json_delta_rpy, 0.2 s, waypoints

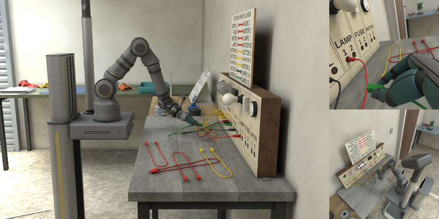R 509 -66 96, 84 -7 -53, -6 -100 4, 0, tips 14 30 104, 14 49 105, 5 34 54. Base. Camera 372 -1631 499, -1 98 -21, 100 1 0

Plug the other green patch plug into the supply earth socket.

{"arm": {"position": {"x": 69.8, "y": 7.9, "z": 14.8}, "rotation": {"roll": -1.4, "pitch": 0.2, "yaw": -0.5}, "thumb": {"thumb_x": 2.0, "thumb_y": 23.4, "thumb_z": -10.2}, "index": {"index_x": 3.9, "index_y": -23.9, "index_z": -12.0}, "middle": {"middle_x": -0.1, "middle_y": -0.1, "middle_z": 0.4}}, "base": {"forward": 0.0, "left": 0.1, "turn_left": 0.0}}
